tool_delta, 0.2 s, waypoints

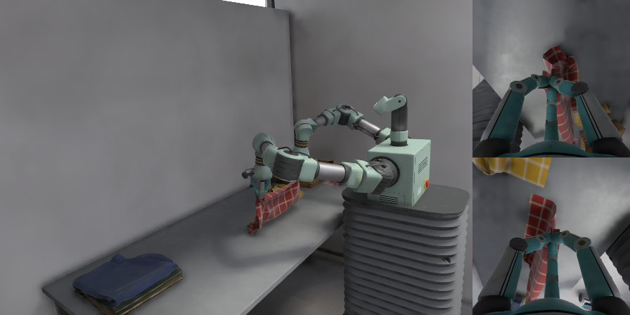R 272 518 1677, -13 99 11, 58 17 -80, 1, tips 0 -9 146, 8 2 145, -6 6 146. L 57 519 1408, -14 98 11, -90 -17 39, 3, tips 0 5 147, 8 -7 146, -11 -6 143. Base. Camera 1492, -2 24 97, 100 8 0

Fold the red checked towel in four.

R507528519495501500543t500532475i463481464m535477462 L508473519504501500539t500466473i463525461m532517472 B500500500
